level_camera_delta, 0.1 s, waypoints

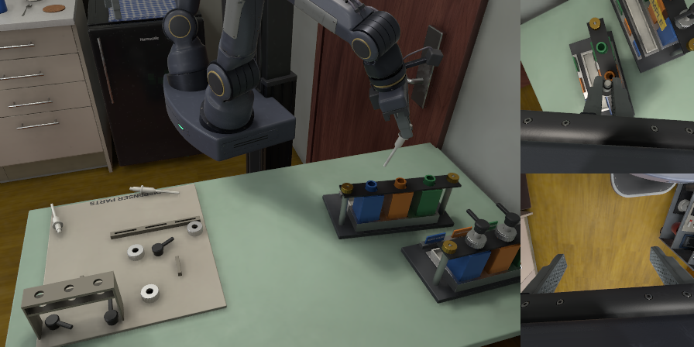R -461 470 1425, 0 100 0, 47 0 -88, 110. L 309 503 788, 45 89 2, -20 12 -97, 11. Base. Camera 775, 0 62 78, 100 -1 0

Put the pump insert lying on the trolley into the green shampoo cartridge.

R499500500 L565502514486494480498 B500500499
